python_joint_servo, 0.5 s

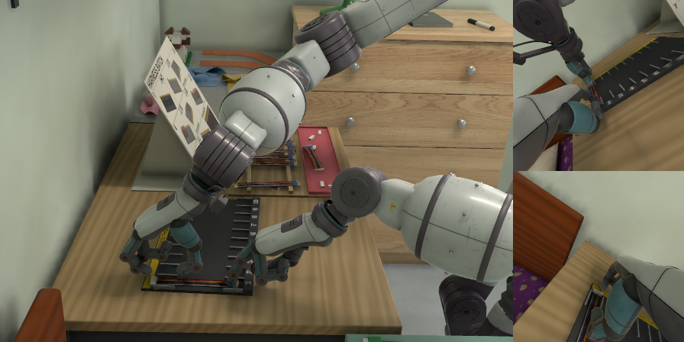R joints 71 -3 -87 61 26 -68 78, 741 241 19, -6 1 -100, 100 -4 -6, 26, tips 24 26 133, 25 90 135, 9 54 93. L joints 7 38 -17 117 14 -60 32, 542 273 13, 6 0 -100, -100 4 -6, 0, tips 44 -96 117, 40 -138 149, 7 -50 81. Torso joints 543. Base. Camera 594 1237 697, -1 -91 -42, -100 0 3
right.servo_j([1.241, -0.044, -1.514, 1.064, 0.461, -1.195, 1.354])
right.gripper.move(0.026)
right.move_thumb(0.024, 0.026, 0.133)
right.move_index(0.025, 0.090, 0.135)
right.move_middle(0.009, 0.054, 0.093)
left.servo_j([0.114, 0.666, -0.299, 2.038, 0.245, -1.045, 0.551])
left.gripper.move(0.000)
left.move_thumb(0.044, -0.096, 0.117)
left.move_index(0.040, -0.138, 0.149)
left.move_middle(0.007, -0.050, 0.081)
torso.move(0.543)
base.move(0.000, 0.000, 0.000)

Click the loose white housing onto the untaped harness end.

right.servo_j([1.232, -0.064, -1.512, 1.005, 0.453, -1.157, 1.340])
left.servo_j([0.148, 0.667, -0.325, 2.013, 0.278, -1.106, 0.533])
left.move_index(0.038, -0.117, 0.155)
left.move_middle(0.007, -0.050, 0.080)
torso.move(0.542)
